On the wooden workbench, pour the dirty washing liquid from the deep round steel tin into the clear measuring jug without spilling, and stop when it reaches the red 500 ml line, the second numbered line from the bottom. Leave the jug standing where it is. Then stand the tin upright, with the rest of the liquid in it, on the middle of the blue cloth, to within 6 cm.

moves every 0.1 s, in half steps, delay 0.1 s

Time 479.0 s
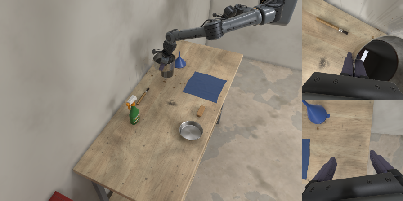C546 R616788705468594514520492598094e717756722 L503792608472596509521497598009e575690563

L498496500
hold
hold
L502498500
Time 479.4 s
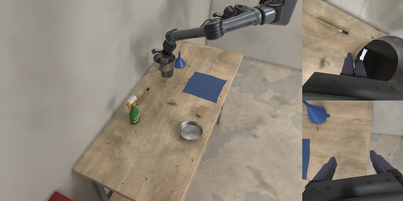C546 R616788705468594514520492598094e717756722 L503791608472596509521497598009e575689563

L508500500
L518500498504500498500
L536502494508500498500
L556502488510500500500
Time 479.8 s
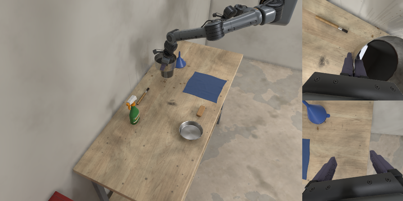C546 R616788705468594514520492598094e717756722 L506792608473596511521495598009e576689561

L574502484508500500500
L582500482506500498500
L586500483506500498500e530490438
L590500479
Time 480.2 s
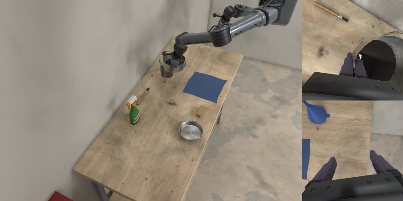C546 R616788705468594514520493598094e717756722 L522792604472595515521491597009e582689546

L592500479
L590502479
L584510480502498500500
L580522480
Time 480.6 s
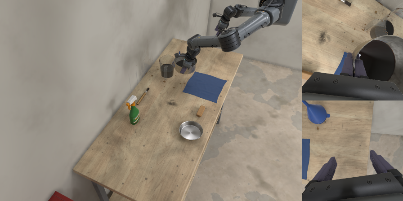C546 R616788705468594514520493598094e717756722 L542793599472595515521491597009e590687533

L580538482
L576552482502500498500
L572558484e516520490
L568560484
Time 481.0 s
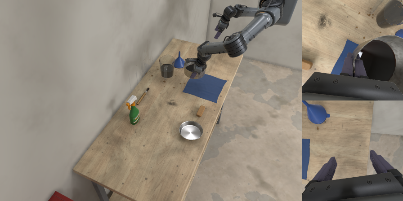C546 R616788705468594514520493598094e717756722 L559803595472595515520491598009e596691527

L562560484
L560560484502500498500
L548558488
L534554494
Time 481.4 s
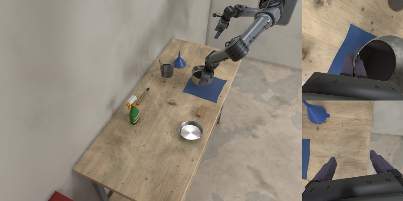C546 R616788705468594514520492598094e717756722 L573817592472595514520491598009e599697526

L522548494
L514542498
L506534498
L500526500
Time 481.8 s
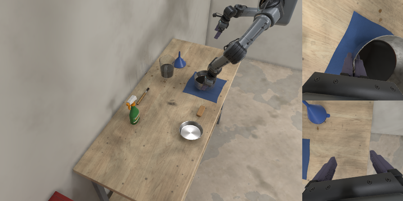C546 R616788705468594514520492598094e717756722 L577828591472595515520491598009e599703528

L500520500
L500516502
L500510500
L500504500
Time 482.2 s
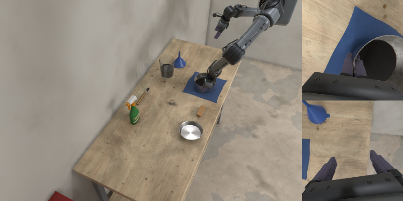C546 R616788705468594514520492598094e717756722 L577833591473595515520491598009e598707531

hold
L500500500e506508496
Le508508496
hold
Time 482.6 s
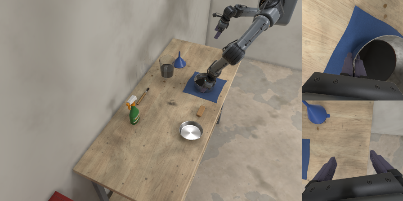C546 R616788705468594514520493598094e717756722 L577833591473595515520490598009e598707531

hold
L500498500
hold
hold
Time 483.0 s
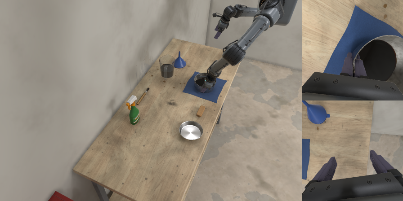C546 R616788705468594514520492598094e717756722 L577833591473595515520491598009e598707530

hold
L500500502500500500526
hold
hold
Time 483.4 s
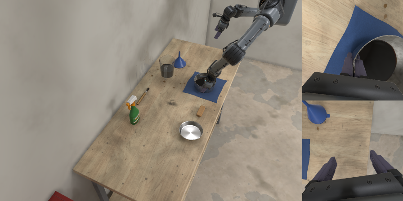C546 R616788705468594514520493598094e717756722 L577833591473595514520491598009e598707531

hold
hold
hold
hold
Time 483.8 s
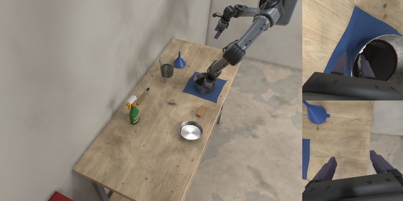C546 R616788705468594514520493598094e717756722 L577833591473595515520491598035e598707531

hold
hold
hold
hold
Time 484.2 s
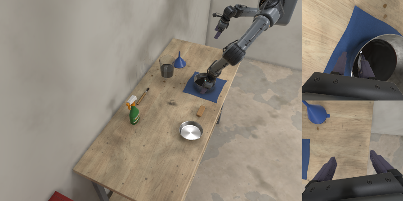C546 R616788705468594514520492598094e717756722 L577833591473595515520491598035e598707531

L500498498
L500496498
L504482496
L510466496
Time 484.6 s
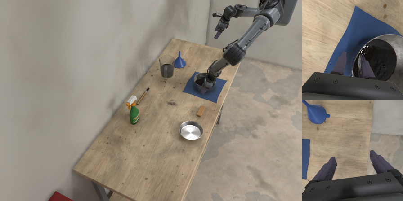C546 R616788705468594514520492598094e717756722 L577832591473595515520491598035e599707530

L514456492
L514450492
L514448494
L516450494
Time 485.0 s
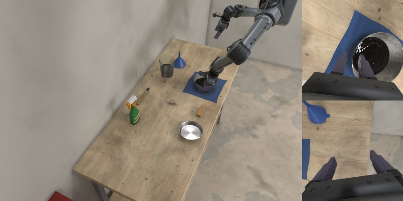C546 R616788705468594514520493598094e717756722 L580822589473595515520491598035e602702524

L522444496
L530434500500498500500
L532430504
L532434506
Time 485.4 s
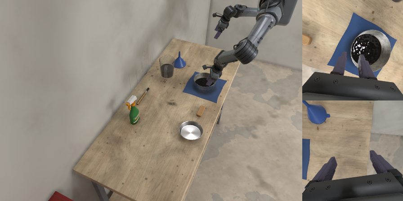C546 R616788705468594514520493598094e717756722 L586808589472595514519491598035e608695517

L524452504
L514474502
hold
L500498500
